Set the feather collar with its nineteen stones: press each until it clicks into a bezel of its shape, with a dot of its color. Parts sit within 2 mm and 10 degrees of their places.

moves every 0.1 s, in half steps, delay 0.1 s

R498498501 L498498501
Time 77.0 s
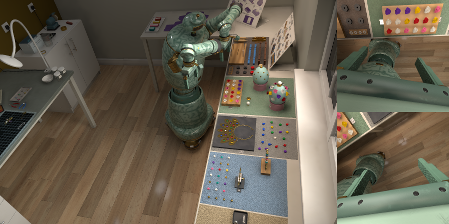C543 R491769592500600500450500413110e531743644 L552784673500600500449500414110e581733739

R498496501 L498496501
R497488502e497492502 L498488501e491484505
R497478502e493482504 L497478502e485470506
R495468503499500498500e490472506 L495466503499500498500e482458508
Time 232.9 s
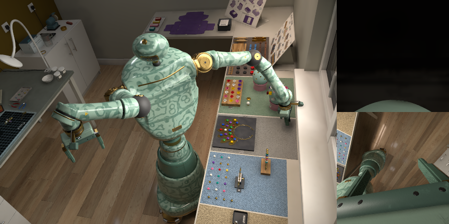C543 R387707420500600500410500456110e439684457 L631845556520597489453500412025e579737589

L500508500
L500504500500500500475
hold
hold
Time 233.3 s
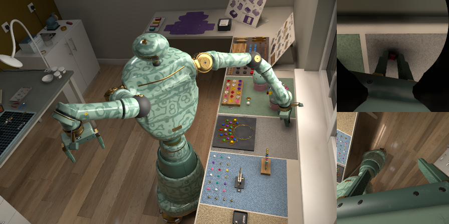C543 R387707420500600500410500456110e439684457 L631847556520597489452500412013e579739588

hold
L501498502
L501488502
L497476502
L482470501500508500500
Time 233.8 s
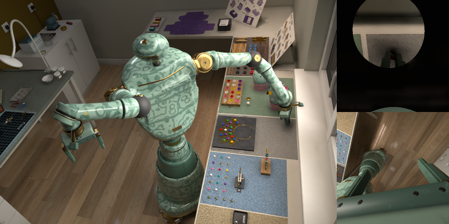C543 R387707420500600500410500456110e439684457 L631846556520597489452500412013e579739588

L463474504500518500500
L430476507500532500500
L401476510498544501500
L380476513499554503500
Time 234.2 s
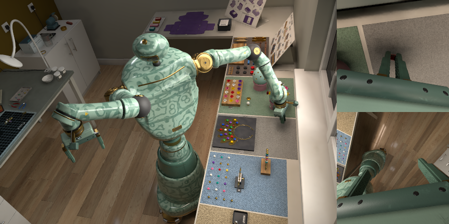C543 R387707420500600500410500456110e439684457 L621841557519597486439501421013e579730594

L371476514499560503500
L368480513501562502500
L366484514501560502500
L366490514501560502500
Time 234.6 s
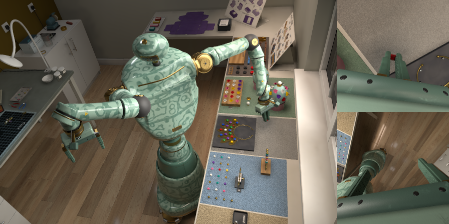C543 R387707420500600500410500456110e439684457 L595836560511597480412501453013e577719601

L369492515498560501500
L369496515498560501500
L371500514501560502500
L383502511501556502500
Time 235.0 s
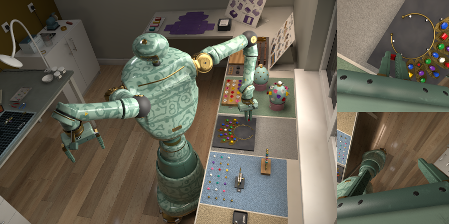C543 R387707420500600500410500456110e439684457 L568835563502597477400501494013e576715604

L399506511500548500500
L428510508500532500500
L455514506500520500500
L480510505501510502500
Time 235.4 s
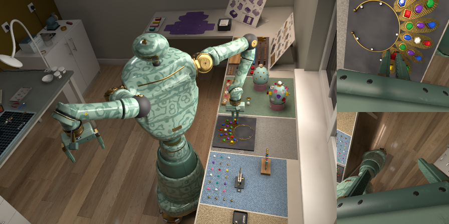C543 R387707420500600500410500456110e439684457 L551836564496597478403501522013e576719603

hold
L500500500
hold
L500502500
L500512500
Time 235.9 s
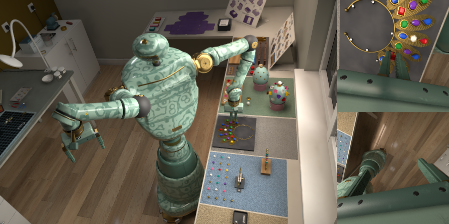C543 R387707420500600500410500456110e439684457 L548837565494598479404500527013e577721602

L500524500
L500528500
L500524500
L500516500
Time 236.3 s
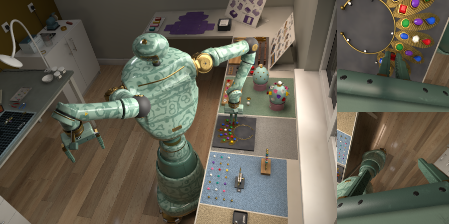C543 R387707420500600500410500456110e439684457 L548842565494597478404500527013e577724600

L500512500
hold
L501504502
hold
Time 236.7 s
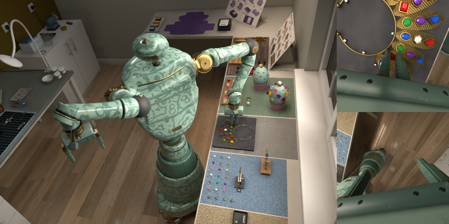C543 R387707420500600500410500456110e439684457 L548844565494597478404500527013e577727599

hold
L500504500500500500510
L500504500500500500504
hold
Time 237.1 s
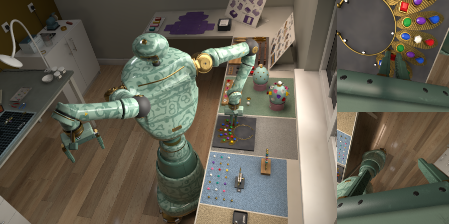C543 R387707420500600500410500456110e439684457 L548844565494597478404500527022e577727599

hold
L500496500505500497500
L502488499518500494500
L501486502525500492500
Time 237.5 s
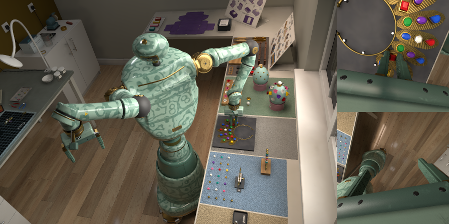C543 R387707420500600500410500456110e439684457 L548844565495598480404500526017e578727599

L500490507530500492500
L498494508525500495500
L499494505515500498500
hold
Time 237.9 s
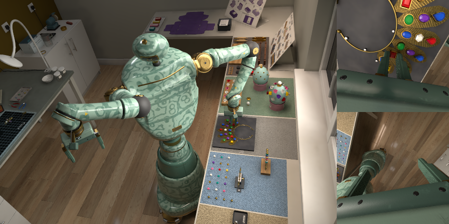C543 R387707420500600500410500456110e439684457 L549842565500600498404501527017e578729598

hold
L500500500
L500500500500500500484
hold
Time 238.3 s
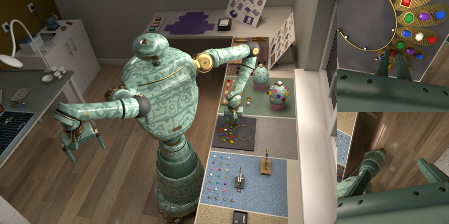C543 R387707420500600500410500456110e439684457 L549842566500600500404500527017e578729597

hold
hold
L500504500
L500512500
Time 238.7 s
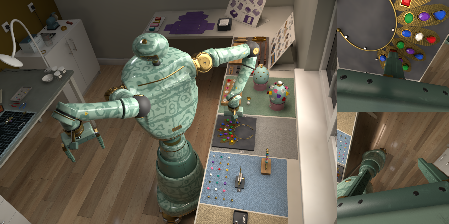C543 R387707420500600500410500456110e439684457 L549842566500600500404500527000e578729597

L498518501
L498518501
L498520501
L498522501
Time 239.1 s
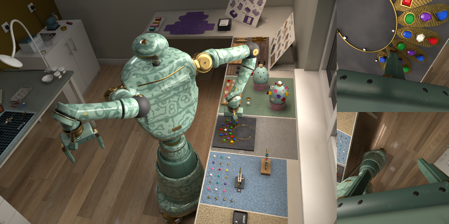C543 R387707420500600500410500456110e439684457 L549843565501600500404500527000e578730597

L500516500
L498508501
L498504501
hold
hold
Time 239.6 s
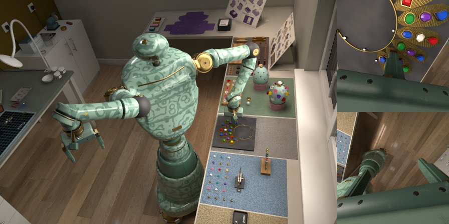C543 R387707420500600500410500456110e439685457 L549843565500600500404500526000e578730597

L500488500
L501474502500502500500
L504462507500510500500
L510456513500520500540
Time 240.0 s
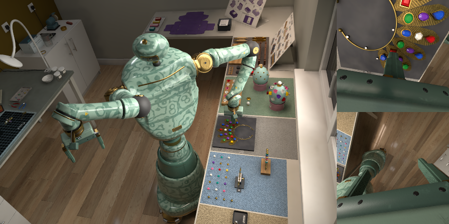C543 R387707420500600500410500456110e439684457 L549840566500600500404500528000e578728598

L517436520498534501540e485430541
L522420526498544501540e471416552
L519432524500538500540e473426541
L511454519500526500540
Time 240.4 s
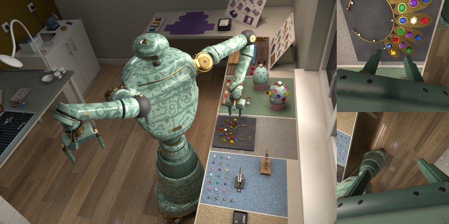C543 R387707420500600500410500456110e439684457 L553826570500600500414500551068e575714606

L505478509500514500531
hold
hold
L501500502
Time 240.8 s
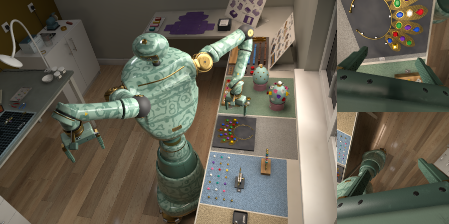C543 R387707420500600500410500456110e439684457 L553822572500600500419500558110e572707609

hold
hold
hold
hold
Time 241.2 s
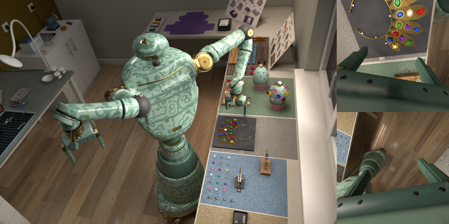C543 R387707420500600500410500456110e439684457 L554822572500600500419500558110e572707609

hold
hold
hold
hold
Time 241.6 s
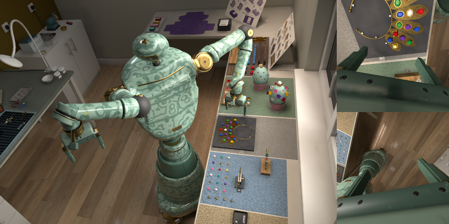C543 R387707420500600500410500456110e439684457 L554822572500600500418500558110e572707609

done
